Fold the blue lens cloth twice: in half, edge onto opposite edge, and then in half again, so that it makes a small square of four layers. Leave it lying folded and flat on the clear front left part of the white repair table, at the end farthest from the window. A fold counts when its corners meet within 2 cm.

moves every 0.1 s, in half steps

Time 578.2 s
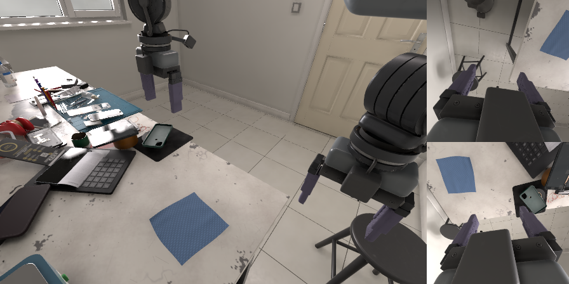C536 R469555368500600500422500563094e476458435 L555571301500600500422500563094e636546327

hold
R500494500 L500494500
R500480500e500482500 L500480500e500482500
R500464500e500464500 L500464500e500464500
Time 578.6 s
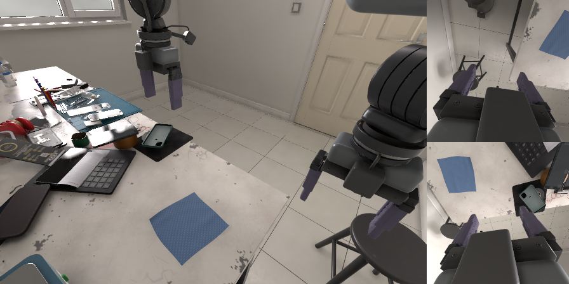C536 R469553368500600500422500563094e476456436 L555569301500600500422500563094e636545327

R500454500e500456500 L498454500e500456500
R500450500e500456502 L500450500e498458498
R500454500e500458500 L500454500e498460498
R500462500e500460500 L500462500e500460500
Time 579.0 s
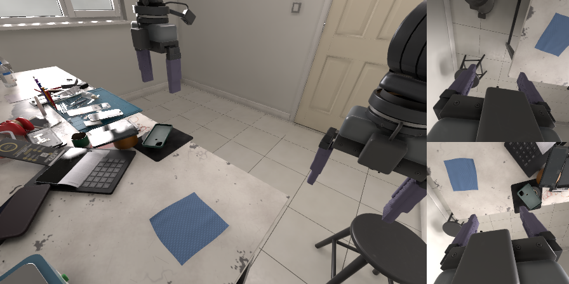C536 R469541368500600500422500563094e476447436 L555557301500600500422500563094e636535327

R500472500e498462496 L500472500e504460502
Re498476496 Le504474502
R500498500
L502500500
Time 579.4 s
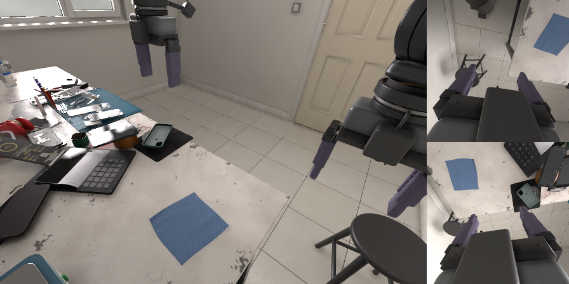C536 R469539368500600500422500563094e476441435 L555555301500600500422500563094e636530327

hold
hold
hold
B500495500
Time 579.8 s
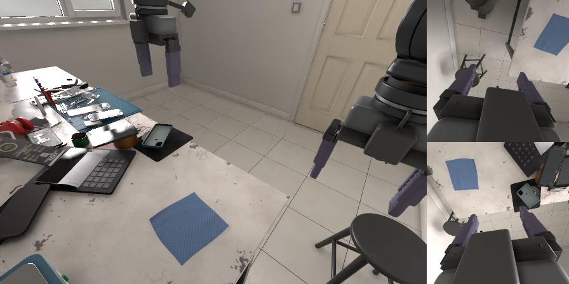C536 R469539368500600500422500563094e476442435 L555555301500600500422500563094e636530327

B500485500
B500474500
B500464499
B500456499
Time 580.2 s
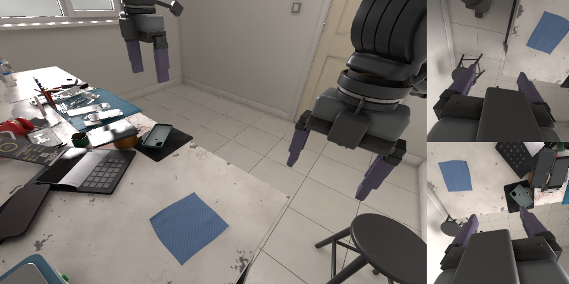C536 R459539376500600500422500563094e468442442 L545555309500600500422500563094e628530333

B500448499
B500442499
B500438499
B500435500
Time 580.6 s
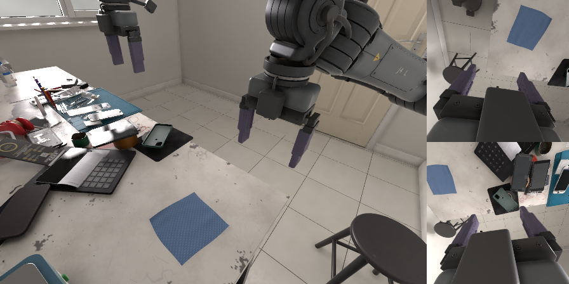C536 R441539391500600500422500563094e449442458 L527555323500600500422500563094e609530349

B500433500
B500434499
B500436499
B500439499
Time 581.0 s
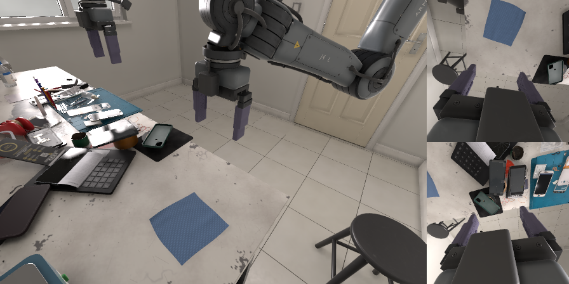C536 R416539412500600500423500563094e426442476 L502555344500600500423500563094e586530367

B500445499
B500453499
B500461500
B500469500
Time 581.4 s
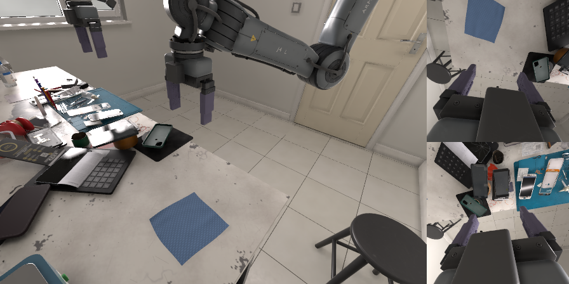C536 R400539424500600500423500563094e410442490 L486555357500600500423500563094e569530381

B500479500
B500490500
hold
hold
